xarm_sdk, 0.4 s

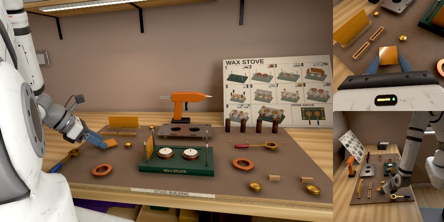R 500 232 34, 53 -47 -71, -66 -75 0, 55. Base. Camera -13 -204 329, 90 33 -30, 32 -94 -6
arm.set_servo_cartesian([500.3, 231.6, 34.1, -179.7, -44.8, -41.7])
arm.set_gripper_position(424)
base.move(0.0, 0.0, 0.0)

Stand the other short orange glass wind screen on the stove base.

arm.set_servo_cartesian([501.4, 229.3, 69.1, -179.6, -39.2, -41.8])
arm.set_gripper_position(346)
base.move(-0.1, 0.0, 0.0)
